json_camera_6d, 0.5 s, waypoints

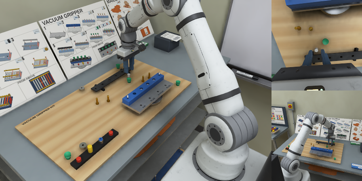R -33 -105 1172, 0 80 60, -64 46 -62, 28. Base. Camera 680, 1 -80 -60
{"arm": {"position": [-0.033, -0.105, 1.172], "rotation": [0.772, 0.379, -0.510, -0.636, 0.459, -0.620], "gripper": 0.028}, "base": [0.000, 0.000, 0.000]}

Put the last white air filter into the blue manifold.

{"arm": {"position": [-0.035, -0.088, 1.189], "rotation": [0.772, 0.385, -0.506, -0.636, 0.462, -0.618], "gripper": 0.027}, "base": [0.000, 0.000, 0.000]}
